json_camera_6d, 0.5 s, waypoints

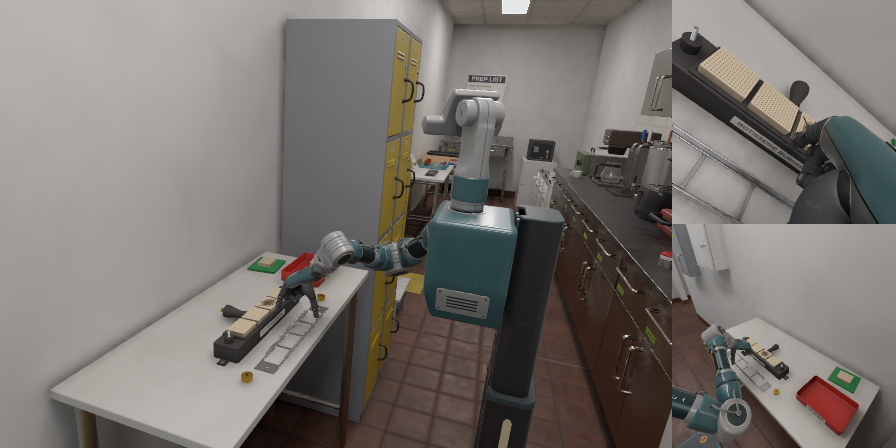R -109 239 1228, -5 95 30, -94 -15 31, 70, tips 15 -11 123, 15 105 124, 6 44 79, -10 40 66, -22 39 59. Base. Camera 665, 6 -96 -28
{"arm": {"position": [-0.109, 0.239, 1.228], "rotation": [-0.339, 0.263, -0.903, -0.939, -0.148, 0.309], "gripper": 0.070, "thumb": [0.015, -0.011, 0.123], "index": [0.015, 0.105, 0.124], "middle": [0.006, 0.044, 0.079], "ring": [-0.010, 0.040, 0.066], "little": [-0.022, 0.039, 0.059]}, "base": [0.000, 0.000, 0.000]}

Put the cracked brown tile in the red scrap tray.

{"arm": {"position": [-0.116, 0.229, 1.228], "rotation": [-0.338, 0.265, -0.903, -0.939, -0.150, 0.308], "gripper": 0.059, "thumb": [0.015, 0.000, 0.125], "index": [0.015, 0.093, 0.126], "middle": [0.006, 0.044, 0.074], "ring": [-0.010, 0.040, 0.065], "little": [-0.021, 0.039, 0.059]}, "base": [0.000, 0.000, 0.000]}
